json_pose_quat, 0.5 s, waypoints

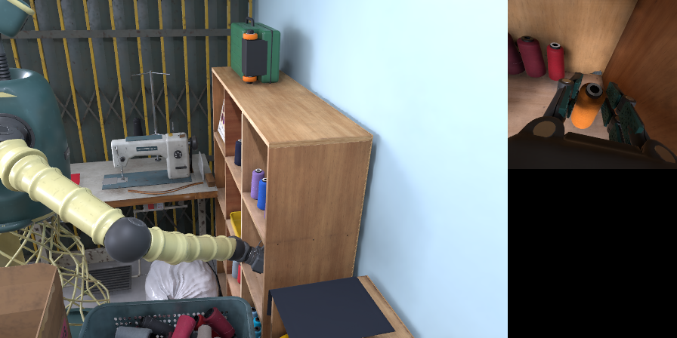R 970 -292 126, 89 -13 -44, -14 -99 0, 43. Base. Camera 614 -1480 1108, 16 89 -42, 99 -17 2
{"arm": {"position": [0.970, -0.292, 0.126], "rotation": [0.038, 0.846, -0.061, 0.528], "gripper": 0.043}, "base": [0.000, 0.000, 0.000]}

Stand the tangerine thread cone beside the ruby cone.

{"arm": {"position": [1.048, -0.316, 0.113], "rotation": [0.037, 0.847, -0.060, 0.528], "gripper": 0.030}}
